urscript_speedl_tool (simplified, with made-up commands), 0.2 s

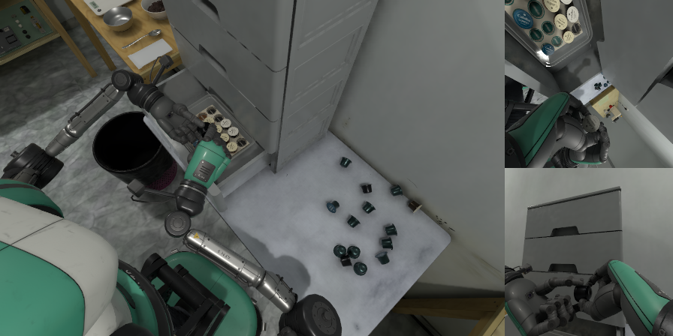R -119 548 354, -5 45 89, 62 -69 38, 13, tips 15 27 124, 15 65 126, 7 45 62, -10 43 55, -22 42 50. L -129 550 367, 75 -29 -60, -30 -95 9, 14, tips 15 -26 125, 15 -68 126, 6 -43 74, -10 -40 66, -21 -39 60. Base. Camera 850, -2 90 43, 100 3 0

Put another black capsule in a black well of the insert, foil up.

right: speedl(in_tool([0.000, 0.000, 0.000, 0.00, 0.00, 0.00]), a=5)
right: rq_move(219)
right: set_thumb([-0.002, -0.036, 0.008])
right: set_index([-0.003, 0.034, 0.008])
right: set_middle([0.000, 0.000, 0.000])
right: set_ring([0.000, 0.000, 0.000])
right: set_little([0.000, 0.000, 0.000])
left: speedl(in_tool([0.000, 0.000, 0.000, 0.00, 0.00, 0.00]), a=5)
left: rq_move(255)
left: set_thumb([0.004, -0.029, -0.010])
left: set_index([0.002, 0.028, -0.009])
left: set_middle([-0.001, 0.001, -0.010])
left: set_ring([0.003, 0.000, -0.009])
left: set_little([-0.002, 0.000, -0.012])
set_base([0.000, 0.000, 0.00])
